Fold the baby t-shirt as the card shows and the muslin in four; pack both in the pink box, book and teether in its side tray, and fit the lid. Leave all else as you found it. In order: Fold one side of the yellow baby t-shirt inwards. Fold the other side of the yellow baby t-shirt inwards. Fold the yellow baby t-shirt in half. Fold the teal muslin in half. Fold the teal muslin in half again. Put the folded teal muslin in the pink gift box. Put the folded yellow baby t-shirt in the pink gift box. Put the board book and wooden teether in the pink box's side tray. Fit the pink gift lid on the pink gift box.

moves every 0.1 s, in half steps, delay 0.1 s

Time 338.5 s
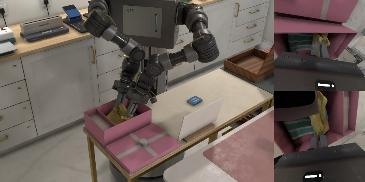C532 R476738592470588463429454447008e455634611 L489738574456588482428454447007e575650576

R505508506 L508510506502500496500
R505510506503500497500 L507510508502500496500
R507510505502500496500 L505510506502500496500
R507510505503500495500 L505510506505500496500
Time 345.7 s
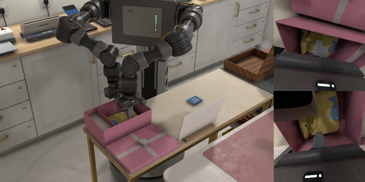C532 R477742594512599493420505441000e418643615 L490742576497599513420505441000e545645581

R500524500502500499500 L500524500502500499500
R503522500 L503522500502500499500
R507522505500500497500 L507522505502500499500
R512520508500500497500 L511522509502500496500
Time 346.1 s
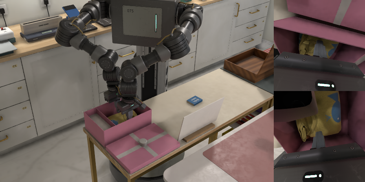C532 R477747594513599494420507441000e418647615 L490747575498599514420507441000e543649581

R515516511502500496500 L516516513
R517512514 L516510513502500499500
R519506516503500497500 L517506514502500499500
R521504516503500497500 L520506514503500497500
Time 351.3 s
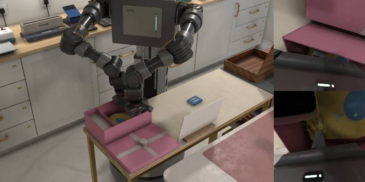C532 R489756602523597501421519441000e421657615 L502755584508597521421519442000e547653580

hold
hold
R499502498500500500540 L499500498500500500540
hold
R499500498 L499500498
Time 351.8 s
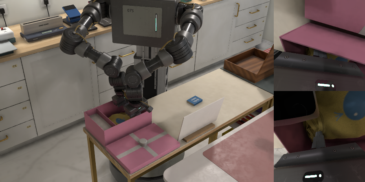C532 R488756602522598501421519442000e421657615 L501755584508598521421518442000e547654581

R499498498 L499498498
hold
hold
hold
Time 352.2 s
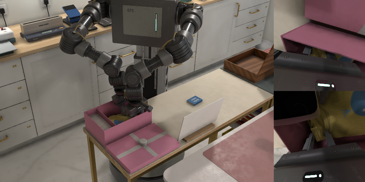C532 R488755602522598501421519442040e421657615 L501754584508598521421518442040e546653581

hold
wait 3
R496494498 L497492497
R496482498 L497482497
R496466495 L496468495
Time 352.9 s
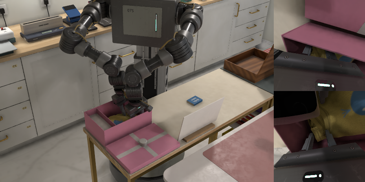C532 R488754602522598501421519442040e421656615 L501753584507598521421518442040e546653581

R497454497 L497458497
R496446498498500501500 L499450498500500503500
R497442500495500504500 L500448500498500504500
R496442498495500507500 L504446502497500505500
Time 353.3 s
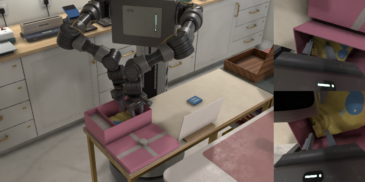C532 R487745601522598501421518442040e419651615 L500745583506598520421517442040e548648580

R497442497494500508500e509444498 L507446502495500507500
R493444498494500508500e510442499 L510446502494500508500
R490446495494502508500 L510448505494500508500
R484450490495504507500 L511450507492502507500
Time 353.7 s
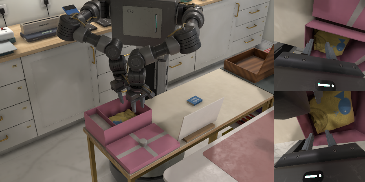C532 R486733600516599496420511441040e420640614 L502734583501599516420511441040e555640578

R478456490494504505500 L512456511493506504500
R478466490495504504500 L511464509491506502500
R482476492 L508476509
R490488495498502501500 L505488506498502501500
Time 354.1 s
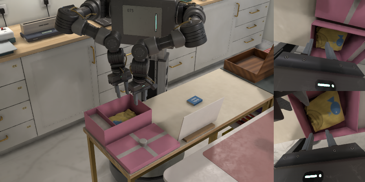C532 R482725599513599492418506443040e419632616 L504726585499599511418505443040e561633578

hold
hold
L500500500
hold
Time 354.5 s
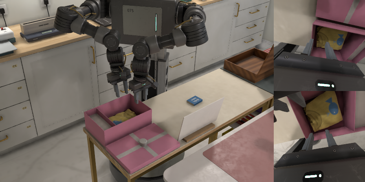C532 R481724598512599492418506444040e418631616 L504725585499599511418505444040e562632578

R496500498500500500495 L504500507498502501540
R489498493498502501500 L512498514497506500540
R481496487496504501500 L522498523496510501540e518486500
R474494482496506501496 L530496535494516502540
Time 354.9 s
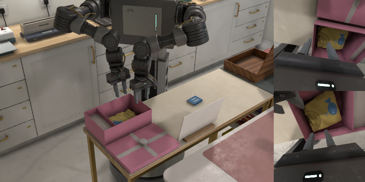C532 R480724597512599491417505444035e418631616 L506725587499600510416504446058e563632578

R467494480494508502500 L534496542493520504530
R466494479493510504500 L533496545493524504500
R466496479494512502500 L529498543493526501500
R472496482496512501500 L524500540494526500500
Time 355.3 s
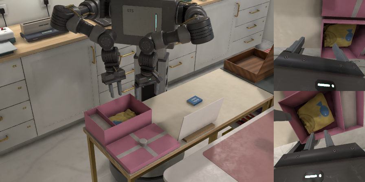C532 R473723593510599486414501449031e414630618 L513724596497600505409499459096e568630578

R472498482497514500500 L520500541496526498500
R474498485497516500500e490492506 L518500540499526498500
R477498485497516500500 L514500538499528498500
R481498487497516500500 L510500536499528498500
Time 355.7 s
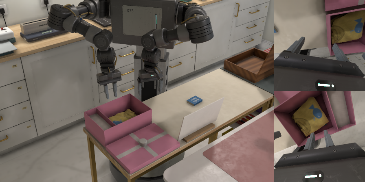C532 R468722590508598483409500458031e410629620 L517724603498600502403499476096e567629578

R482500489497514500500 L506502534497526497500
R485500492499514498500 L502502530496524498500
R489498493499512498500 L498502523497520500500
R493498495499508498500 L496500517499516498500
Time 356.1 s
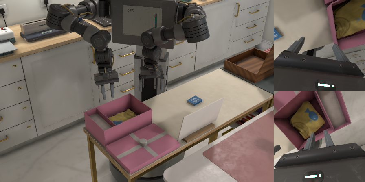C532 R464722588507598481405500468031e408629621 L518724610500600500400500494096e563629578

R497500497498504501500 L498500510
L500500506500504500500
R500500500500502500500
hold
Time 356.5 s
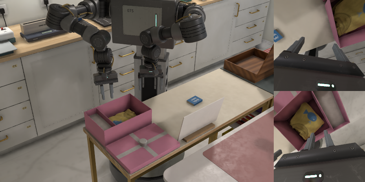C532 R464722587506598480405500470031e408629621 L517724612500600500400500500096e560628579

hold
hold
B500500506
B500500517
B500500530
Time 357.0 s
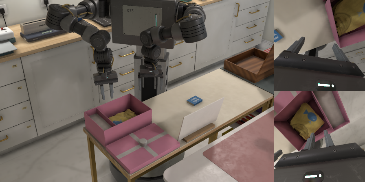C532 R464722587506598480404500470031e408629620 L517724612500600500400500499096e561629579

R504500499 L504500499 B500500542
B500500552
R506500500 B500500561
B500500568
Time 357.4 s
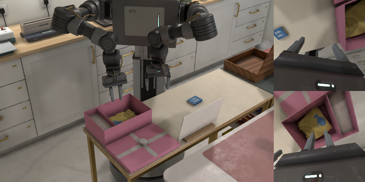C532 R478722582509598481408500460031e419629608 L528724612500600500401500488096e575629585

R503498500500498500500 L501500502 B500500573
B500500577
B500500579
B500500579
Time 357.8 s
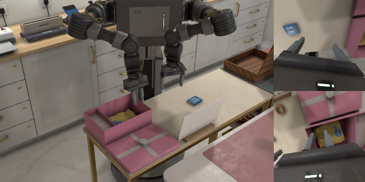C532 R505722577513598484420500441031e441629590 L548724617500600500406500467096e599629600

B500500575
B500500571
B500500565
B500500557
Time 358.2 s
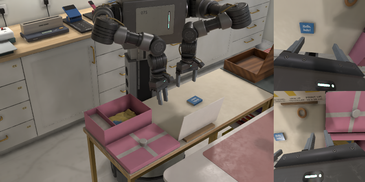C532 R535722578516598487435500424031e469629576 L567724627500600500415500447096e621629622

R497500500 B500500548
B500500538
B500500526
R497500500 B500500513
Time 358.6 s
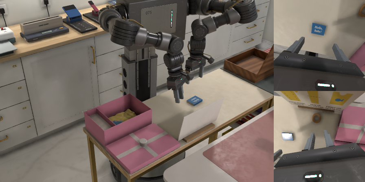C532 R553722582517598489447500415031e489629571 L578724635500600500424500435096e632629638

R494500500500502500500 L496500498
hold
hold
hold
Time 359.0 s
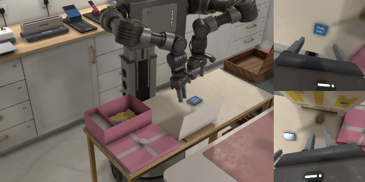C532 R555722583518598490448500414031e492629570 L579724637500600500426500433096e633629641

hold
R503508495 L502508499
R507518489 L502518496
R508530482 L502530493
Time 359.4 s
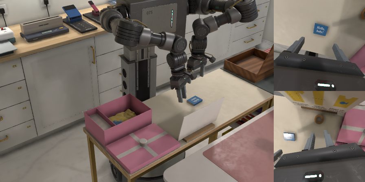C532 R556722582518598490448500414031e491629570 L579725637500600500426500433096e633629641

R513540478 L501538492
R513548475 L503544492
R515550477 L503546495
R513550478 L503548495500502500500
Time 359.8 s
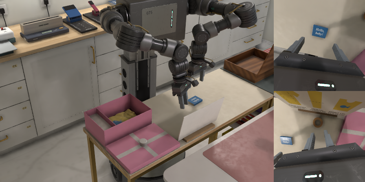C532 R558730578517598490448500414031e493636570 L579732635500600500426500433096e633636640

R511552482499502498500 L502548496
R510554484e513538502 L500548497
R510554487e515534503 L500548497
R508552488 L502546499
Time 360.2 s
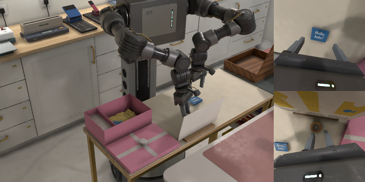C532 R560741574518598489447500415031e495644570 L580742634500600500425500434096e633645639

R505550490 L502542499
R503540495 L500534500
R502530496 L500524500
R502514499 L500512500
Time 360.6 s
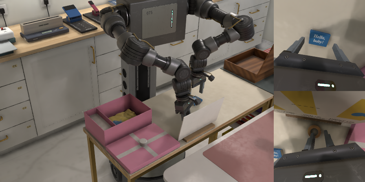C532 R561751572518598489447500415031e497651571 L580751634500600500425500434096e633652639

L500504500
hold
hold
R500500500
R500502500 L500502500
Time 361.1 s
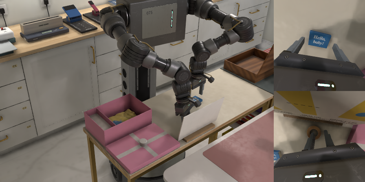C532 R562753572518598489447500415031e498652571 L580752634500600500425500434096e633654639

R500508500 L500506500
R501512502 L500512500
R501516502 L498516501
R501516502 L498518501
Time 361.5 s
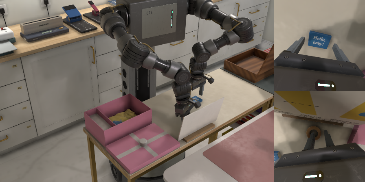C532 R562754572518598489447500415031e498653571 L580754634500600500425500434096e633655639

R502518499 L500518500
R503516500 L500518500e496508498
R501514502 L500516500
R501510502 L500510500
